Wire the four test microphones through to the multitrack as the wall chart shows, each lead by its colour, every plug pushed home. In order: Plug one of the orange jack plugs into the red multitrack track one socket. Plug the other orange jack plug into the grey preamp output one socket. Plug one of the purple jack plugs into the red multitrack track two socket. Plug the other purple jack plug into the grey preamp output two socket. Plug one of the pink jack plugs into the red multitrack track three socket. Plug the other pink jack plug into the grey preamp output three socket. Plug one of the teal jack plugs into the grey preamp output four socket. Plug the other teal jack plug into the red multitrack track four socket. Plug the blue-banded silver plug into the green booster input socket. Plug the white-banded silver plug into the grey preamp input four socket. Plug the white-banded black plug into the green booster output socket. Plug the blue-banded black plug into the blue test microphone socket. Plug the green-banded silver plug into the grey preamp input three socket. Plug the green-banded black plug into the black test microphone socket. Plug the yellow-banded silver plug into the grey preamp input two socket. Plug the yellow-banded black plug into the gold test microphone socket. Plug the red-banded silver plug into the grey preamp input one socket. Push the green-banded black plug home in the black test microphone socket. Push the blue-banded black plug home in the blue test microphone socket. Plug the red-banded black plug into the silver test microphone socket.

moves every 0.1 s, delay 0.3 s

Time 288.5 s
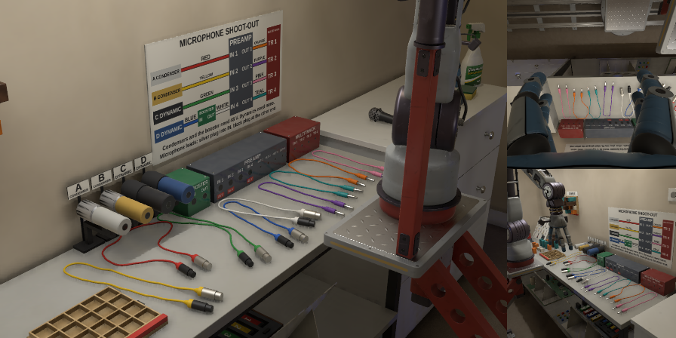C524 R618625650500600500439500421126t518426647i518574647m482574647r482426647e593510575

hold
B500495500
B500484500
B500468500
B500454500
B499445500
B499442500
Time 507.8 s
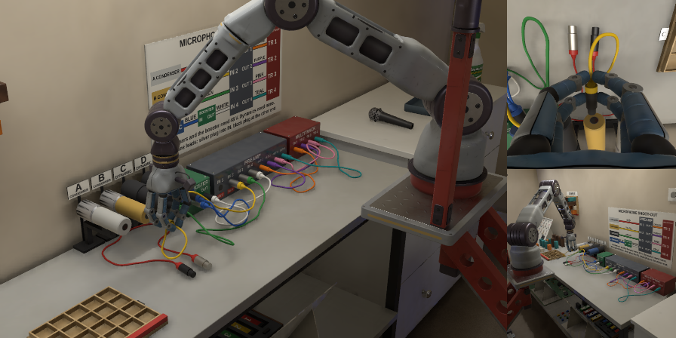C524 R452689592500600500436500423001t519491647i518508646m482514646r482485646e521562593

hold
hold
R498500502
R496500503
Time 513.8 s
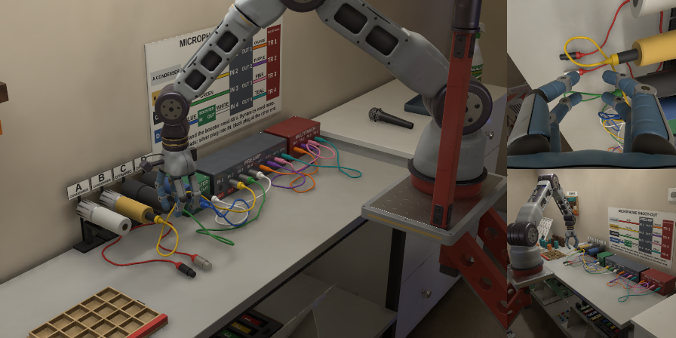C524 R458680595499600500445500583032t519476646i518524647m482524647r482476647e526553595

R512503499500555499500
R511509499501549500500
R509516499501541500500
R506522499500528500500
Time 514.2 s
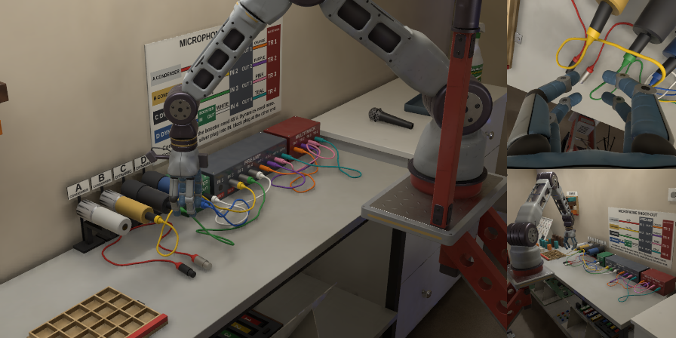C524 R463680595500600499522501598032t519476646i518524647m482524647r482476647e528550595

R503526500500517500500
R502527500500508500500
R500525500
R500519500
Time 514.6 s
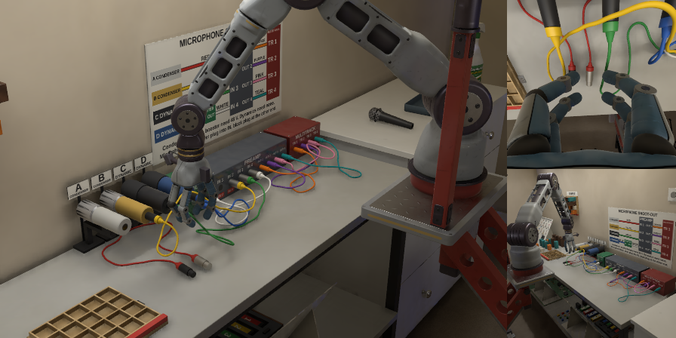C524 R466689594500600500569500572032t519476646i518524647m482524647r482476647e526553594

R500514500
R501507500
R500503500
hold
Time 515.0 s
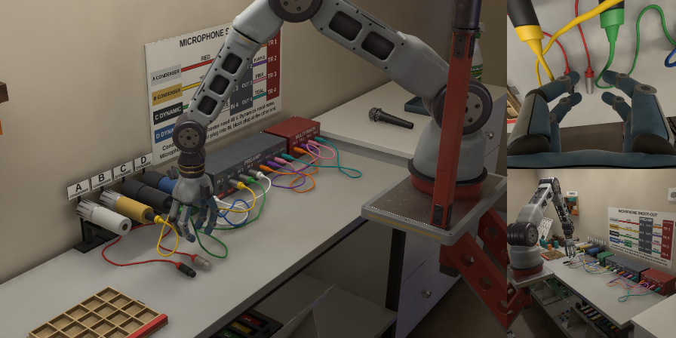C524 R466697594500600500571500571032t519476646i518523646m482524647r482476647e523558594

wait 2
R500507498m500499500
R499515496t500506499i500492498m500491498r500509498
R498524495t500501500i500499500m500499500r500501500
R498527495500501500500t500503500i500495499m500494499r500506499
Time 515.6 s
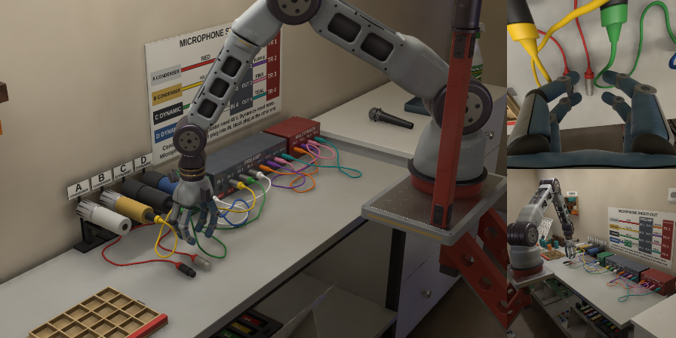C524 R466698594500600500571500571032t519476646i518523646m482524647r482476647e522560594

R499527496t500499501i500502501m500502501r500498501
R500523498m500502501
R500516500m500504501
R500509500t500499500
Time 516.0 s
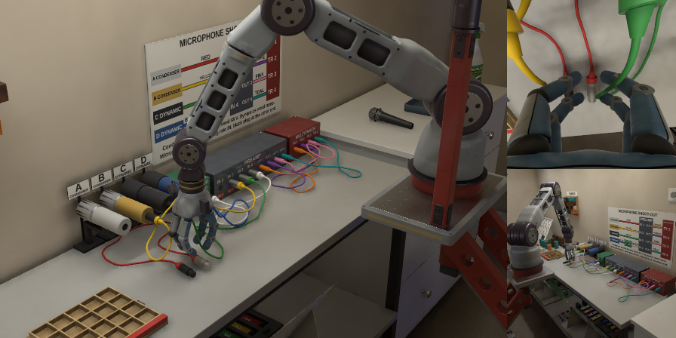C524 R466707592500600500571500571025t519479646i518520646m482519646r482480646e518566593

Rm500501500
hold
Rr500499500
hold
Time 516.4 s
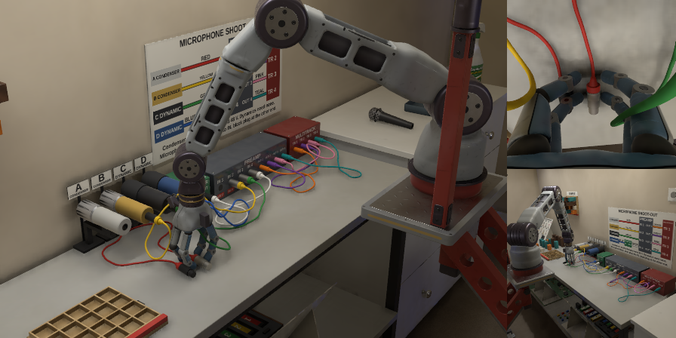C524 R466714592500600500571500570027t519479647i518521646m482522647r482479647e516571593

hold
Rt500502500i500499500m500498500r500502500
Rt500505500i500495500m500495500r500505500
Rt500505500m500495500
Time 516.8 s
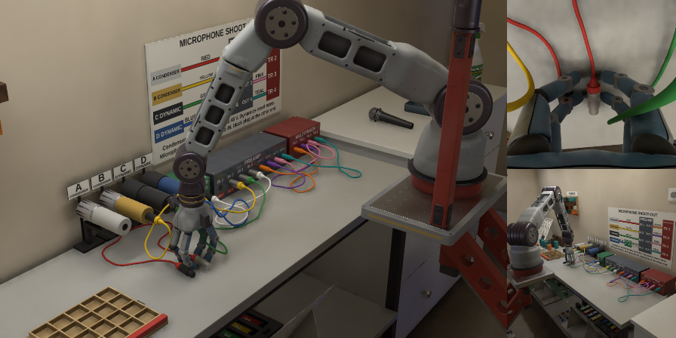C524 R466714592500600500571500570028t519478647i518521646m482522647r482479647e516571593

Rt500505500i500495500m500494500r500505500
Rt500505500i500495500m500494500r500505500
Rt500505500i500495500m500499500r500501500
Rt500505500i500495500m500500499
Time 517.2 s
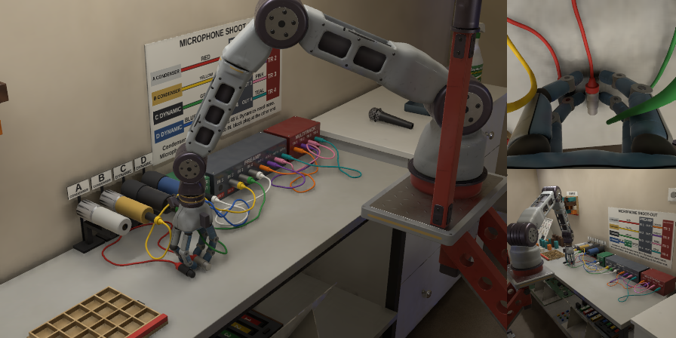C524 R466714592500600500571500570019t519483647i518517646m482518647r482483647e516571593

Rt500505500i500495500r500500499
Rt500505500i500495500
Rt500505500i500498500
Rt500508496i500488495m500487496r500513496
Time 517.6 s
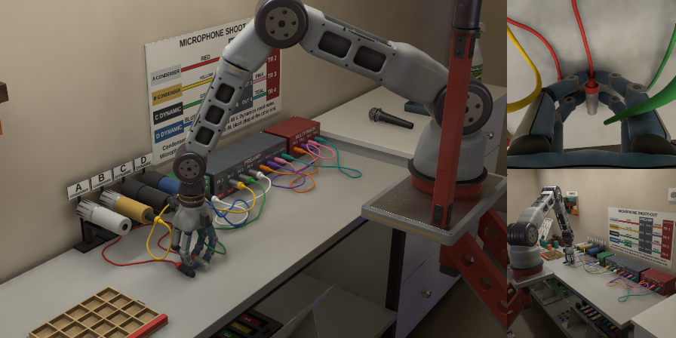C524 R466714592500600500571500570009t519488647i518512647m482518647r482483647e516571593

Rt500516491i500476487m500475489r500526489
Rt500523486i500467479m500466482r500534482
Ri500468480
Rt500522488i500468481
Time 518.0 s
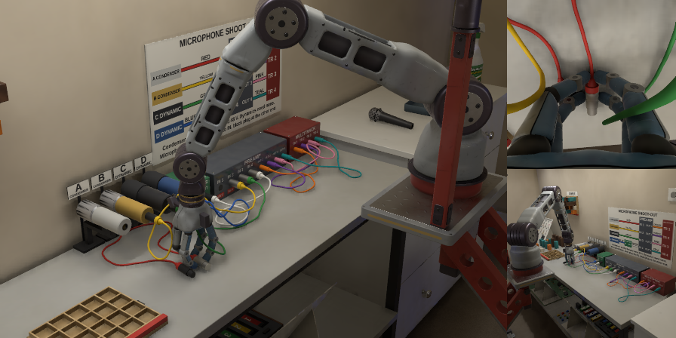C524 R465714592500600500571500570003t519492647i518511647m482517647r482484646e516571593

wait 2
R500494500
R500486500
R500475500
R500466502500499500500
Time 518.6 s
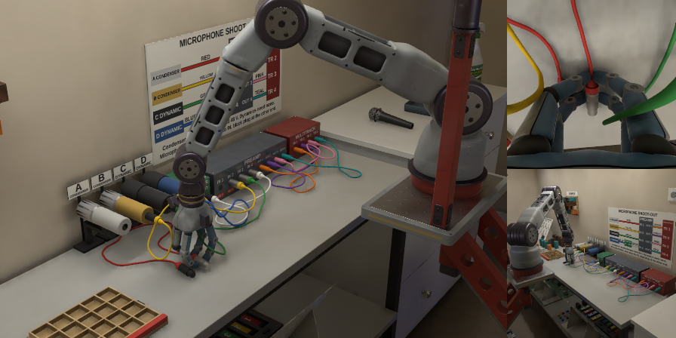C524 R466714592500600500571500570002t519492646i518510646m482516646r482486646e516571593

R502458506499493500500
R504455512499485500500
R508455522498472500500
R511459531497461501500
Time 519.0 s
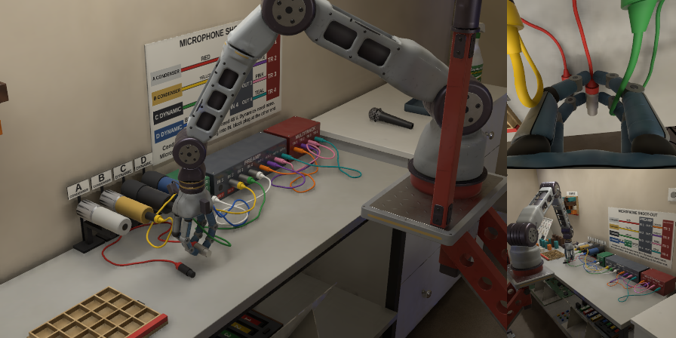C524 R466703592500600500570500572002t519492646i518510646m482516646r482486646e519564593

R514468536496454501500
R514476536496452500500
R514486537497450500500
R515493538497449500500
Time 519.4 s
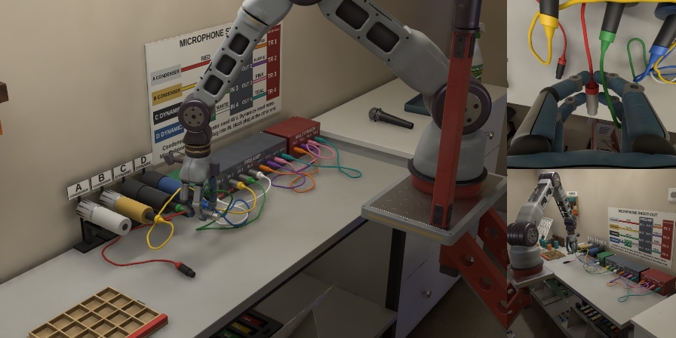C524 R470685602499600497532503595001t519492646i518509646m482516646r482486646e528551599

R515498539497447499500
R515499541497445498500
R516500542497444497500
R516500542497444496500
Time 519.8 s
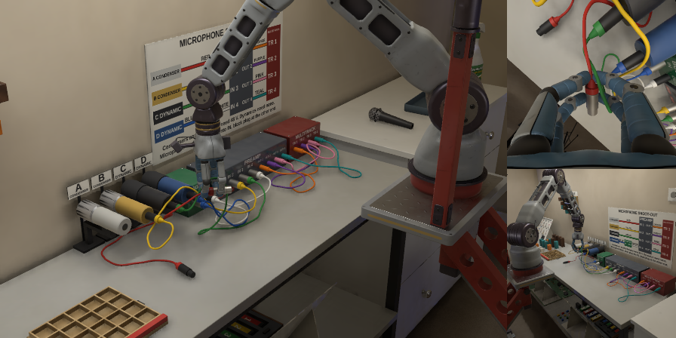C524 R476680618503600493462508592001t519492646i518509646m482516646r482486646e534546609

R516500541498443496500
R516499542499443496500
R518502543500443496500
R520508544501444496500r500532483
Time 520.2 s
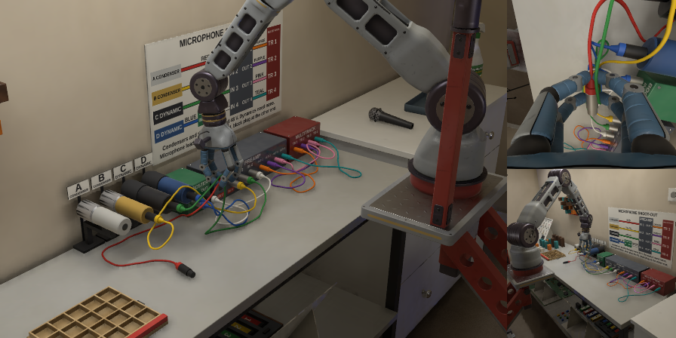C524 R482680635513599495408514536001t519493646i518510646m482516646r482486646e534548618

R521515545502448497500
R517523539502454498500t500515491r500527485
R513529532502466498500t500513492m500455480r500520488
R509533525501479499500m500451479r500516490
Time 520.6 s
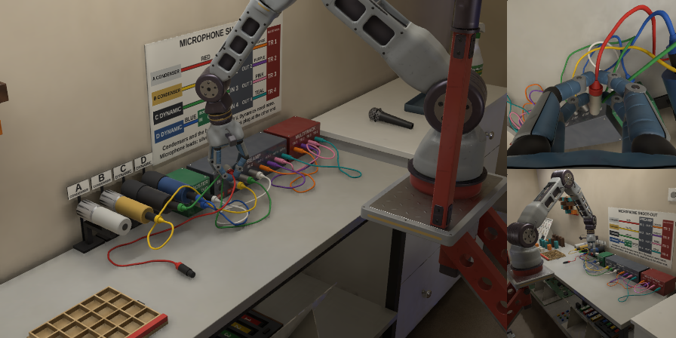C524 R489683651517598507411519458000t519499643i518513647m482524648r482493644e534550623

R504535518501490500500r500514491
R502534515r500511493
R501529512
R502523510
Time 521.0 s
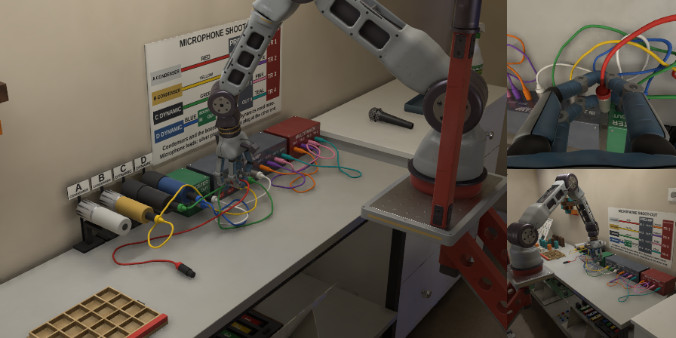C524 R491695660513598516440521422000t519502642i518509647m482535648r482504638e532555629

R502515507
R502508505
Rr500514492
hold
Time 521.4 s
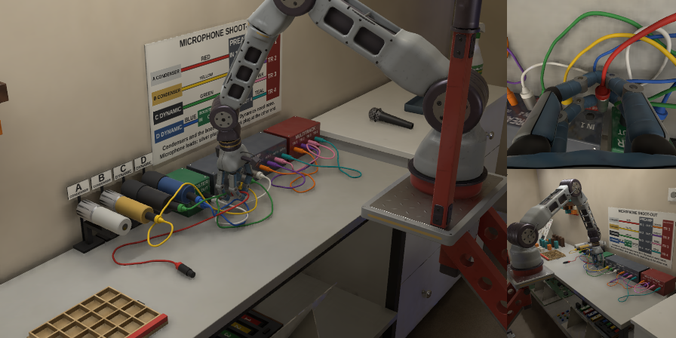C524 R491705663512598516441521422000t519502642i518510647m482531648r482501639e528563632

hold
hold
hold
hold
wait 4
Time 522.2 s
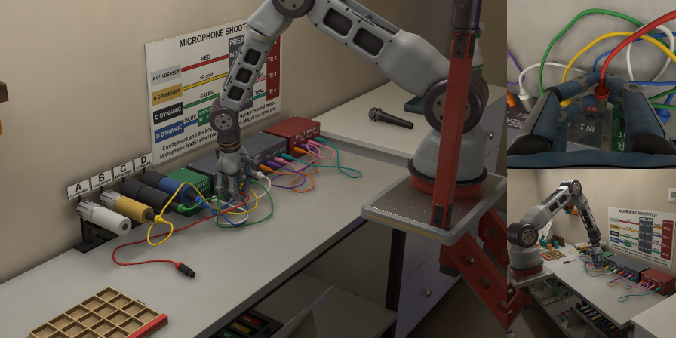C524 R490705663512598517441521422000t519502642i518510647m482530648r482500640e528564632

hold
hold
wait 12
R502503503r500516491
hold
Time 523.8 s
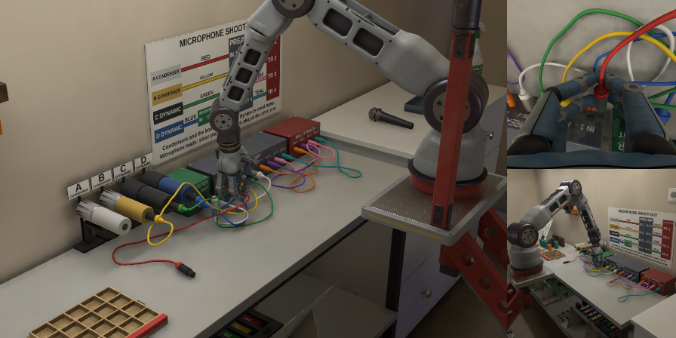C524 R491705663512598517441521422000t519502642i518510647m482529648r482499640e528564632

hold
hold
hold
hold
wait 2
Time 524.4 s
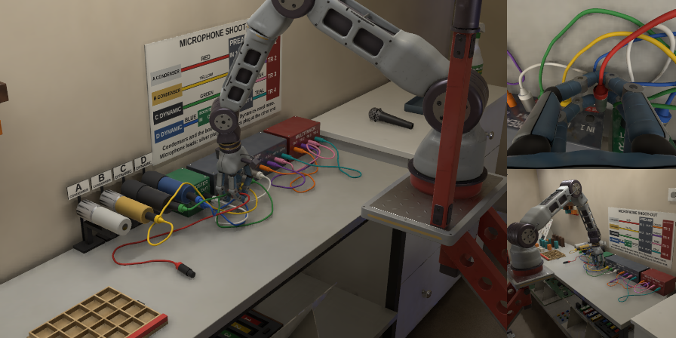C524 R491705663513598517441521422000t519502642i518510647m482529648r482499640e528564632

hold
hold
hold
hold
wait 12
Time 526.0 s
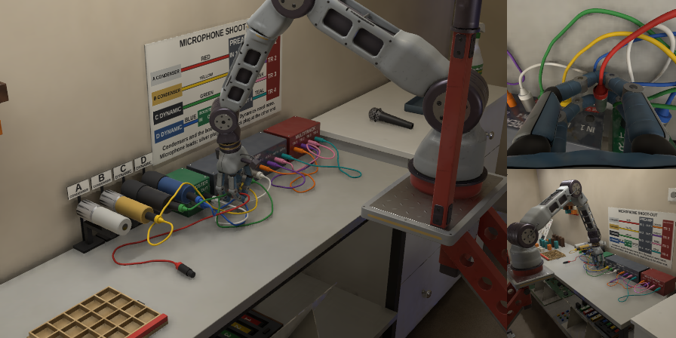C524 R491705663513598517441521422000t519502642i518510647m482529648r482499640e528564632

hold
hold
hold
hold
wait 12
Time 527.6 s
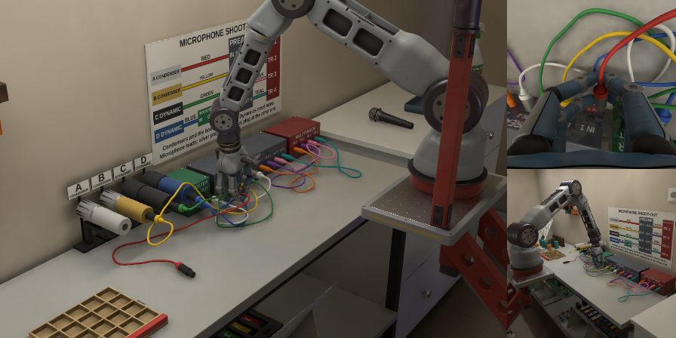C524 R491705663513598517441521422000t519502642i518510647m482529648r482499640e528564632

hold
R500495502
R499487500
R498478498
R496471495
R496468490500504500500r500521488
